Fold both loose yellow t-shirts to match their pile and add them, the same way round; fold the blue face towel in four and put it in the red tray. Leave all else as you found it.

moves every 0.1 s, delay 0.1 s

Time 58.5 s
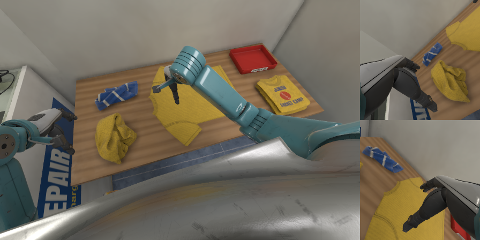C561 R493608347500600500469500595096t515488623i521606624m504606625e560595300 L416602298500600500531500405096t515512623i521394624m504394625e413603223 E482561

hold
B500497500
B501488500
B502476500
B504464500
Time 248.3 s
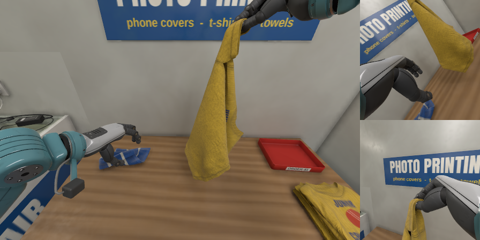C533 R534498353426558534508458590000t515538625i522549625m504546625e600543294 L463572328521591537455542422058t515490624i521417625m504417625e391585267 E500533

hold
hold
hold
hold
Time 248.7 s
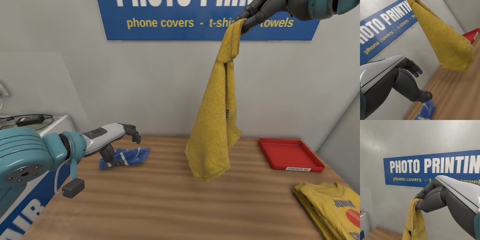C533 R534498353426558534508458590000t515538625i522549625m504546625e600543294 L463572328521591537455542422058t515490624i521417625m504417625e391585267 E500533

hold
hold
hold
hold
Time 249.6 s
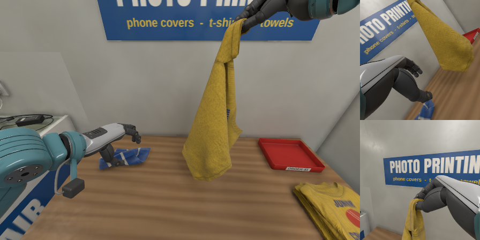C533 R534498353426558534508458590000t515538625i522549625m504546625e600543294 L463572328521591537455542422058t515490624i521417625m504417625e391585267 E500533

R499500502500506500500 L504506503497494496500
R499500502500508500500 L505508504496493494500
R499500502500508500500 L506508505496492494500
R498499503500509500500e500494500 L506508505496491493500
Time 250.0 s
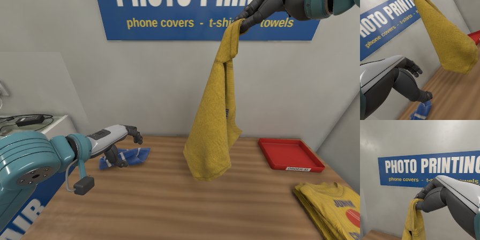C533 R533498354430558541517458589000t515538625i522549625m504546625e600542294 L465575330525591534466541416058t515490624i521417625m504417625e395589267 E500533

R499499503500510500500 L507509505496491493500
R499499503500511500500 L508510504495490493500
R498500503500511500500 L508509505495490492500
R498500504500511500500 L508509506495489492500
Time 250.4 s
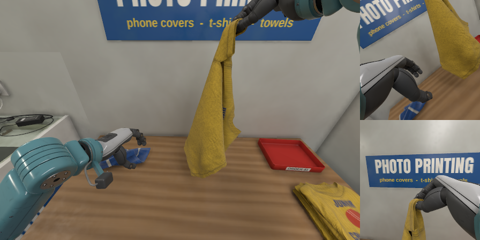C533 R533498356437558551531458585000t515538625i522549625m504546625e598539295 L469579332530590532483538409058t515490624i521417625m504417625e401594268 E500533

R498500504500512500500 L509509505495489492500
R498500503500512500500 L510508504495489491500
R498500503500513500500 L509508505495489491500
R498500504500513500500 L510507505494488491500
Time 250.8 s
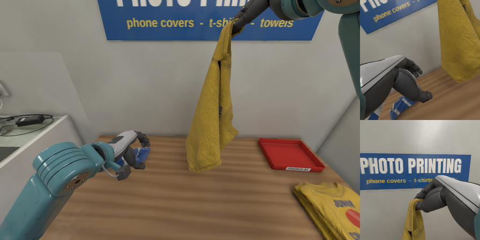C533 R533498358447558562546458578000t515538625i522549625m504546625e594536297 L473582334536588531503532405058t515490624i521417625m504417625e410599268 E500533

R498500504500513500500 L511506504494488491500
R498500504500513500500 L511505504495488490500
R497500504500513499500 L511505503495488490500
R497499504500513499500 L511503502498488490500
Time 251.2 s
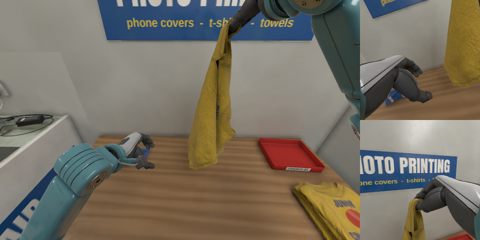C533 R532498360460558571560458568000t515538625i522549625m504545625e588532299 L478585335544585530524522405058t515490624i521417625m504417625e419603269 E500533

R498500504500512500500 L512502502502488490500
R498500504500512500500 L512503502504487489500
R498501504500512500500 L513503502504487489500e516510489
R497500504501512500500 L513503501504488489500e511506493
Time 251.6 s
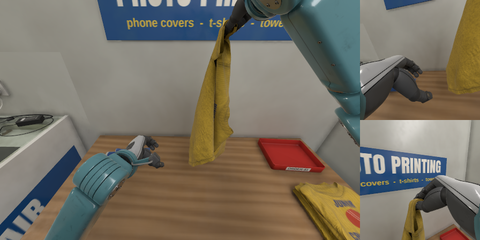C533 R532498362473558577571458557000t515538625i522549625m504545625e581528301 L483586337550576542544520412058t515490624i521417625m504417625e428607265 E500533

R497500504500511500500 L513502501504489490500e507503497
R497500504500511500500 L513503501504489490500e507502499
R498500504500511500500 L513502501504488490500e507501501
R498501504500511500500 L513503501503489490500e508500502
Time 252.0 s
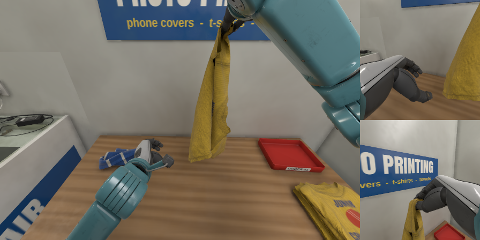C533 R531498364486558580579458544000t515538625i522549625m504545625e575525302 L489586338552565555561517423058t515490624i521417625m504417625e431608264 E500533

R498501504500510500500e488488499 L514502501503489490500e510499503
R497501504500510500500e495476494 L513502501503489490500e515501500
R498501504500510500500e497467490 L513501500503490491500
R498501503500509500500e495470490 L513502499503491491500
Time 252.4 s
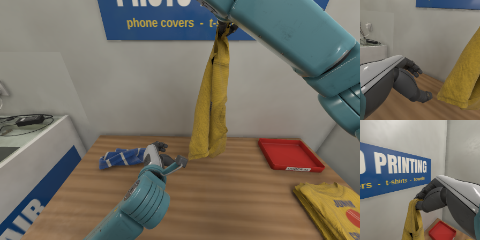C533 R531498366499558581585458532000t515538625i522549625m504545625e571516300 L494586338551555566574510434058t515490624i521417625m504417625e437609264 E500533

R499501503500509500500e491474491 L513502500503491492500
R499500503500508500500e490479492 L512502500503491492500
R499500502500508500500e488483493 L511501500502492493500
R499501502500507501500e487487494 L510501500502493493500e515500499
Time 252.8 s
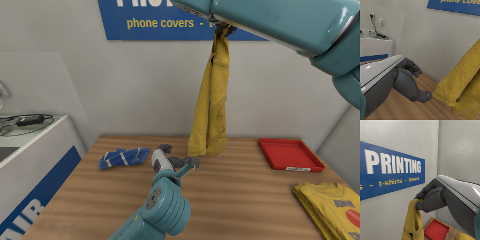C533 R531499367509558581588457521000t515538625i522549625m504545624e567507297 L499587339548547574583504444058t515490624i521417625m504417625e445610262 E500533

R498500502500506501500 L509501500502493494500e511498502
R499500502500504500500e492494497 L505500500
hold
L500500500500500499500
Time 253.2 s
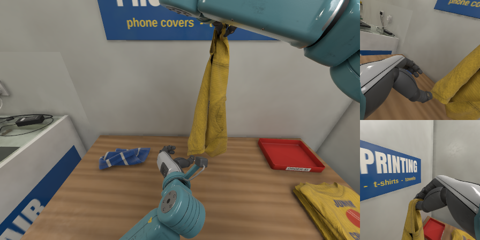C533 R531499368514558580589458515000t515538625i522549625m504545624e564504295 L501587339545543578586500450058t515490624i521417625m504417625e448609262 E500533

hold
hold
hold
hold
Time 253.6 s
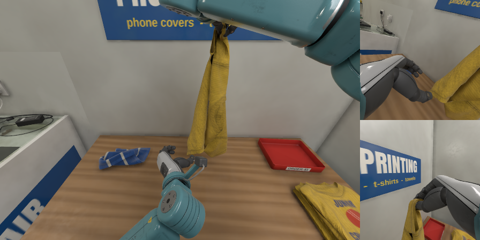C533 R531499368514558580589458515000t515538625i522549625m504545624e564504295 L501587339546542578587499450058t515490624i521417625m504417625e448609262 E500533

hold
hold
hold
hold
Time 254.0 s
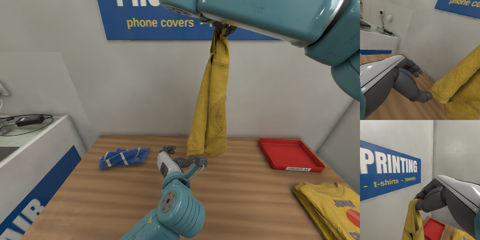C533 R531499368514558580589458515000t515538625i522549625m504545624e564504295 L501587339546542578586500450058t515490624i521417625m504417625e448609262 E500533

hold
hold
hold
hold
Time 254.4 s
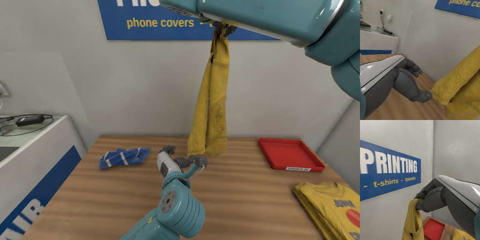C533 R531499368514558580589458515000t515538625i522549625m504545624e564504295 L501587339546542578586500450058t515490624i521417625m504417625e448609262 E500533

hold
hold
hold
hold
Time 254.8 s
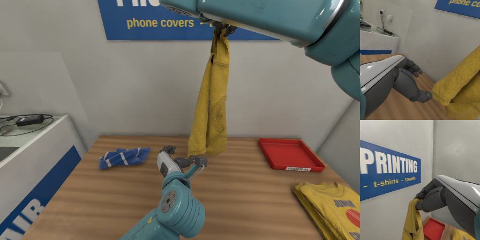C533 R531499368514558580589458515000t515538625i522549625m504545624e564504295 L501587339546542578586500450058t515490624i521417625m504417625e448609262 E500533

L511501501500497500500t500502500i500498500m500497500e508494508
L523502501500494500500t500503500i500496500m500496500e517489515
L529504502500492501500i500497500m500497500e523484520
R501500500 L530505503500491500500e525482521
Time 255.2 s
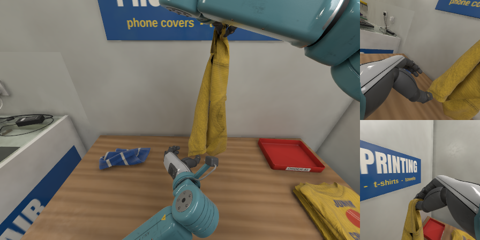C533 R531499368514558580589458515000t515538625i522549625m504545624e564504295 L509588339540542582590500456063t515492624i521414625m504414625e454605267 E500533

L527506505500491500500e527480518
L524508507499491500500e526481514
L518509510499492500500e521482513
L513510514500494500500e514484513
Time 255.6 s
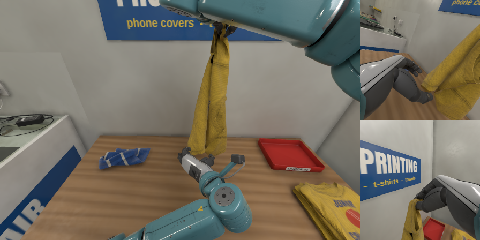C533 R531499368514558580589458515000t515538625i522549625m504545624e564504296 L518590342530542586595500467064t515492624i521414625m504414625e463599273 E500533

L510511519500497500500e509484513
L507511523499498500500e507484514
L505510524499498500500e506484513
L503510522500498500500e505486512
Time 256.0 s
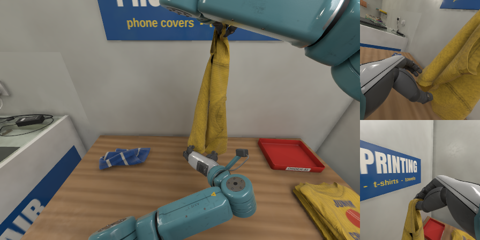C533 R531499368514558580589458515000t515538625i522549625m504545624e564504295 L522595352524542587596500473064t515492624i521414625m504414625e469590280 E500533

L501506513e502491507
L500502504
hold
hold
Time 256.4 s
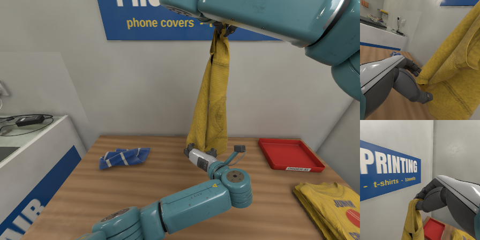C533 R531499368514558580589458515000t515538625i522549625m504545624e564504296 L522597355523542588597500474064t515492624i521414625m504414625e470588282 E500533

hold
hold
hold
hold
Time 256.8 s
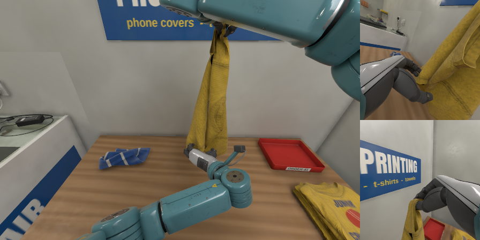C533 R531499368514558580589458515000t515538625i522549625m504545624e564504295 L522597355523542588597500474064t515492624i521414625m504414625e470588281 E500533

hold
hold
hold
hold
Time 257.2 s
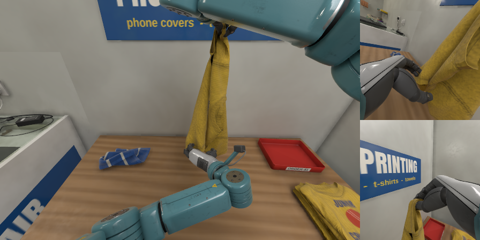C533 R531499368514558580589458515000t515538625i522549625m504545624e564504295 L522597355523542588597500474064t515492624i521414625m504414625e470588281 E500533

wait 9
Lt500495500i500505500m500505500
hold
L500500501t500495500i500505500m500505500e499496504
Lt500496500i500505500m500505500
